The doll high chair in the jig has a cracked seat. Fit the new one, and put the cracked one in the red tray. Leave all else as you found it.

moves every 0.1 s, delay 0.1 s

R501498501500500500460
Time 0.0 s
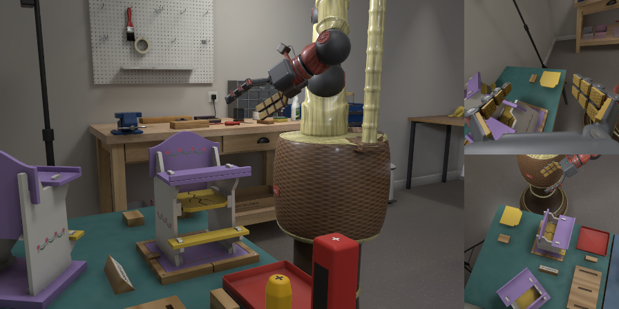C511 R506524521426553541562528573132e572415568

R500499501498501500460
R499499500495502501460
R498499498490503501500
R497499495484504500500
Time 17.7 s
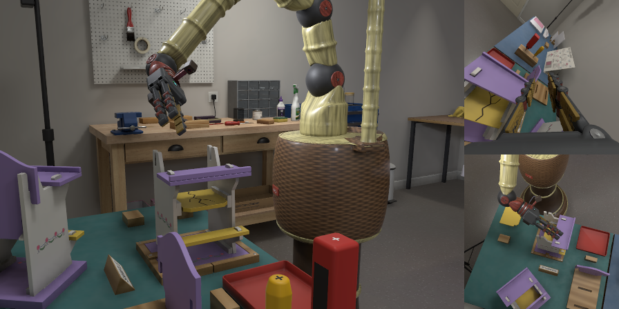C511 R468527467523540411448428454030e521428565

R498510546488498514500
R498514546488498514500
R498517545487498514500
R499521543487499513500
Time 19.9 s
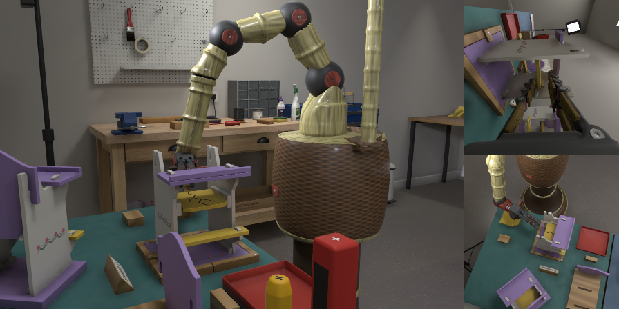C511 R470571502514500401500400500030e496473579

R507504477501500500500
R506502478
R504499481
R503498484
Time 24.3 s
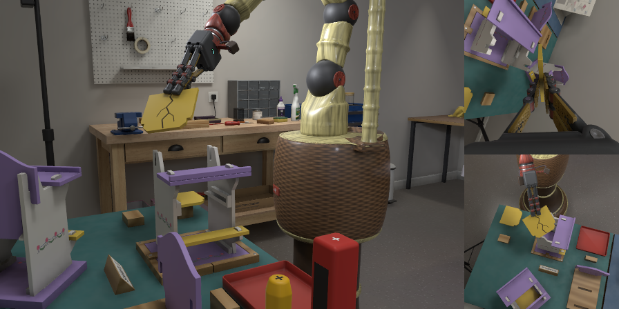C511 R467512494457567440470427439008e565404587

R532502458501508500500
R532502459501509500500
R532502458500509500500e497501471
R532502458500508500500e499506470
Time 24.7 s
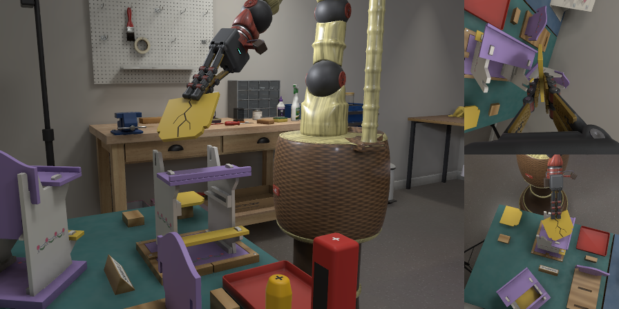C511 R481514475449569448461428443008e565401579

R533501459501508500500
R533502459501508500500
R533506458501508500500
R532510460500509501500
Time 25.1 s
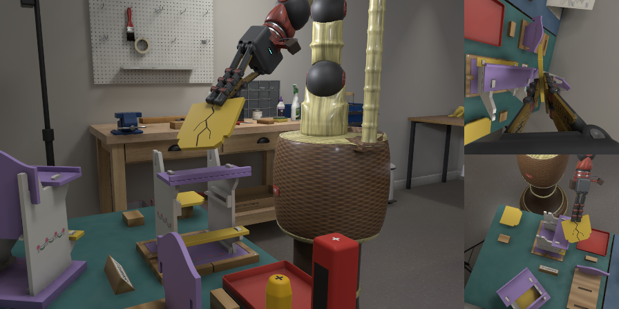C511 R495516456442570458454429447008e565404564

R532514463500510502500
R532523468500511502500
R531530472499511503500
R527537479499511505500
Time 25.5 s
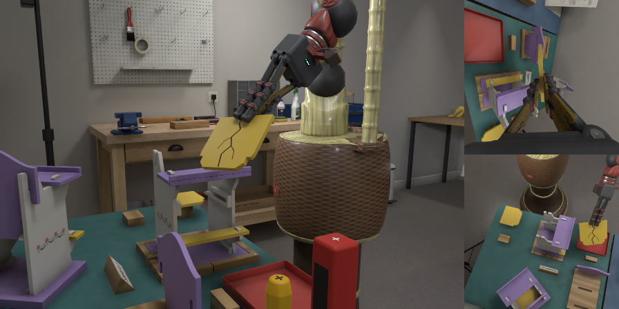C511 R509523439435569469447429454008e569412544

R524542486499510506500
R521546493499509506500
R519548497499509506500
R517549499499509506500
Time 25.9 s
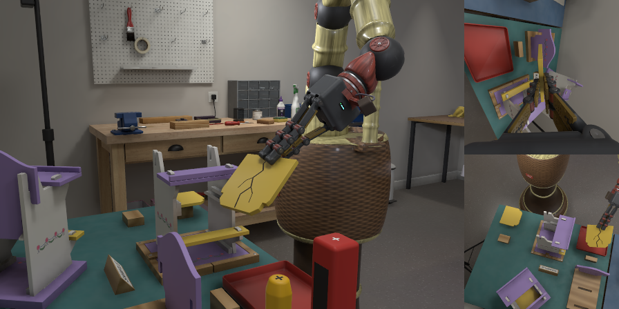C511 R520543432425563480446424463008e575427524

R517549500499509506500
R515547500498507505500
R512542501499506504500
R508532502499503503500
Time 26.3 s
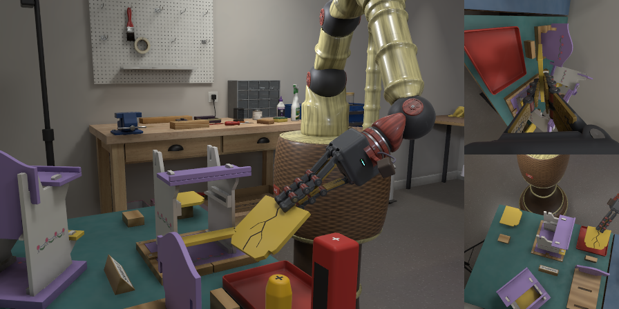C511 R527565431418556490448419471008e581446509

R504521501499501501500
R501510501
R500503501
R501500501500500500500
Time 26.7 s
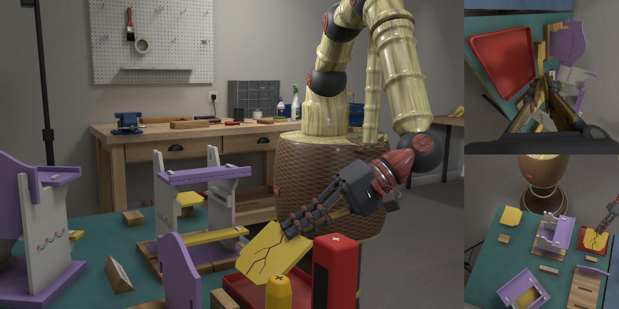C511 R529576431416554493449418474008e583456504

hold
hold
hold
hold
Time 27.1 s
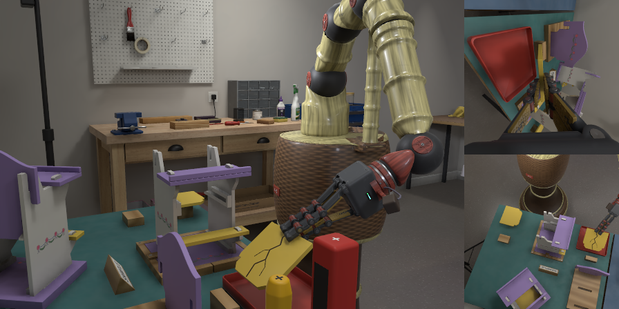C511 R529576431416554493449418474008e583456503

R502507501500501501500
R503516500
R503521499501500501500
R503519498
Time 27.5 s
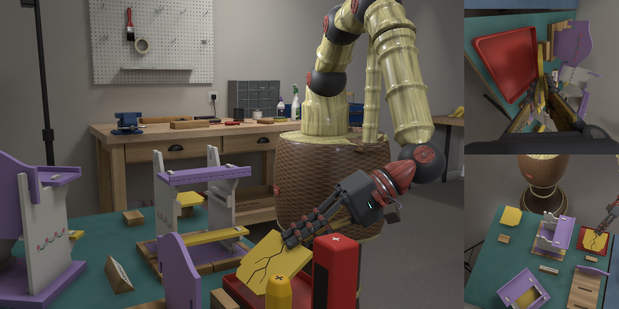C511 R529582431416554494449418474008e584460501

R503515500
R502510501499500500534
R501505502
hold
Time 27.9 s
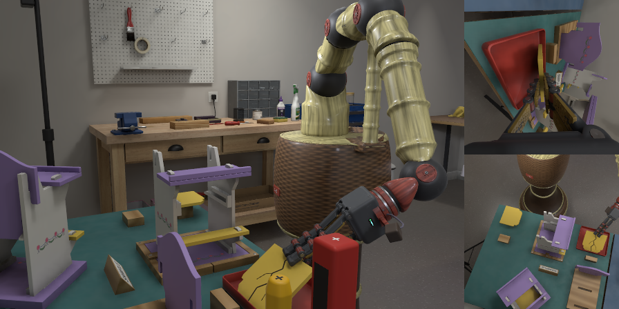C511 R530589430416554495449418473008e584466499

hold
hold
hold
hold
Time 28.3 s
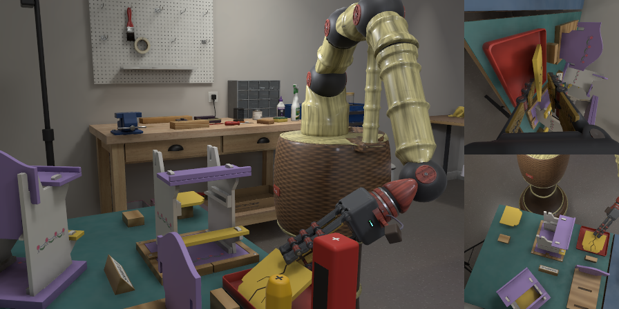C511 R530589430416554494449418474032e584467499

hold
R500498501501500499500
R500500501502500496500
R501502501503500493500
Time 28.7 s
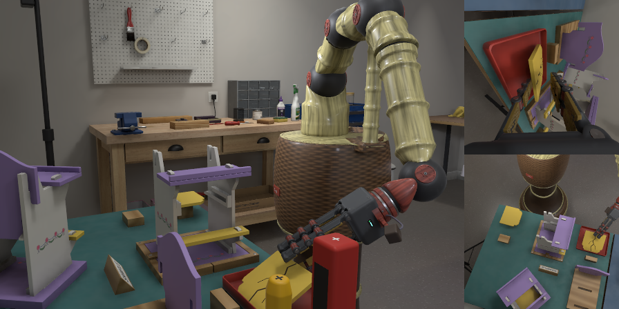C511 R530589430417555495448419473043e584467499

R501504500506500489500
R501506500508500486500
R502508500508500484500
R504510501507500484500
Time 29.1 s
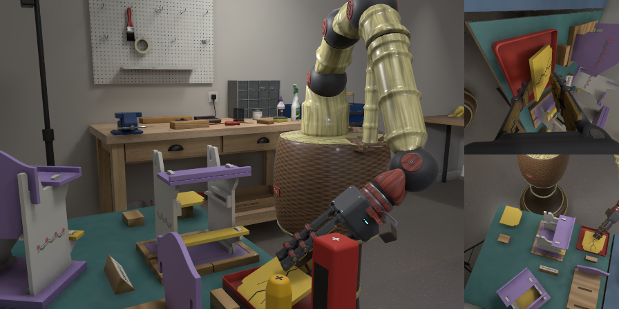C511 R530592430427569501435432465042e580464499

R503508501505500487500
R503505501504500491500
R502501501
hold
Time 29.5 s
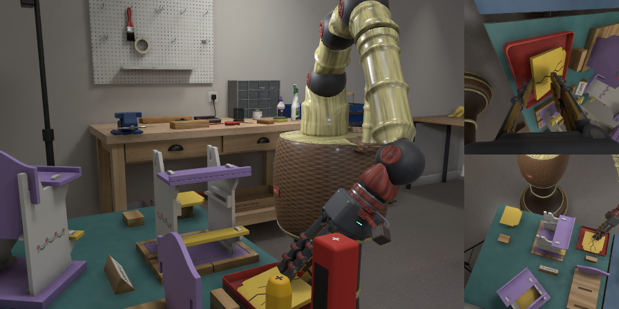C511 R531596430440579507425447461043e575463498

hold
hold
hold
R505491501
R510485500
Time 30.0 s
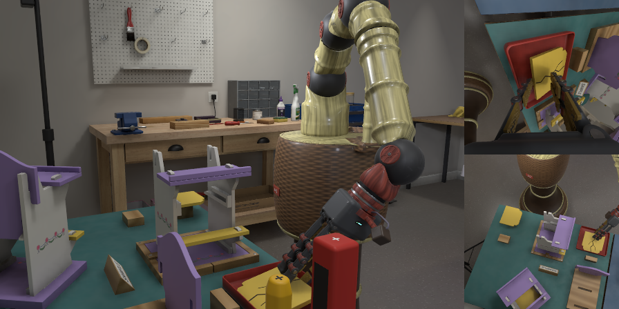C511 R532596430440580507425447461043e575463498

R514480500
R514480501
R511479501
R509478504500499499500
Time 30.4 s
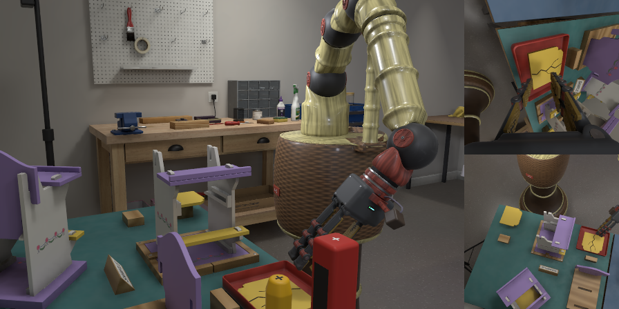C511 R537588429440580507425447461042e578458500

R505472509499498499500
R500464515498497498500
R495458521497495498500
R490454526497494497500
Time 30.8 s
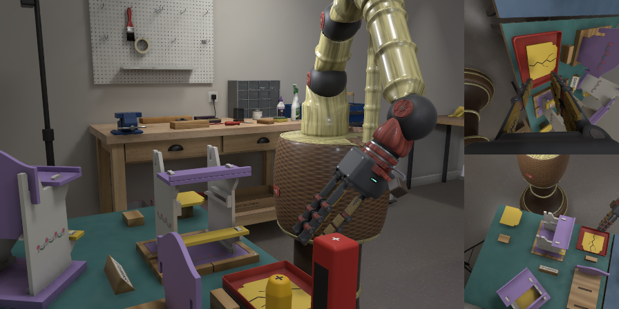C511 R538575434441581502426447459042e579447506

R489453528497494497500
R488454528497494497500
R486457531497492497500
R484461534497491497500
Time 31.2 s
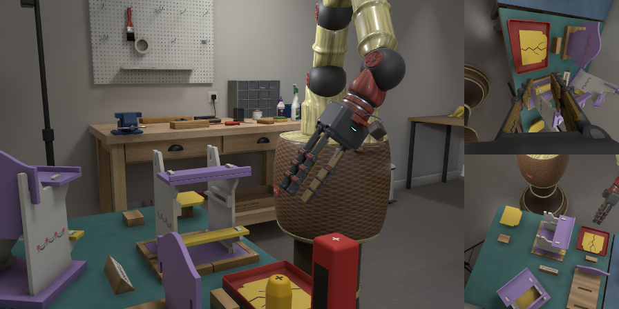C511 R533556445445583491428448454042e575426525

R482467539497491497500
R480472542497490498500
R478478544496488498500
R477482545496488498500
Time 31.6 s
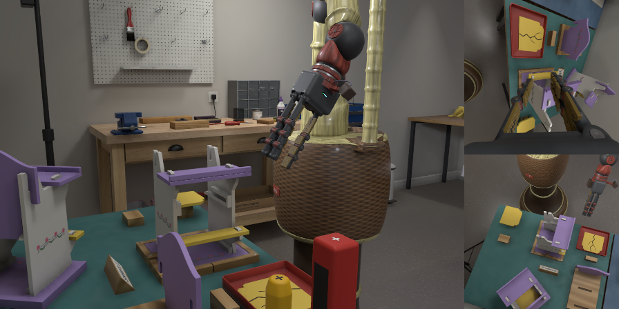C511 R524542462451585478434448446042e570410548

R476487547497488499500
R476491547497488499500
R476495547497487499500
R476497547496487499500
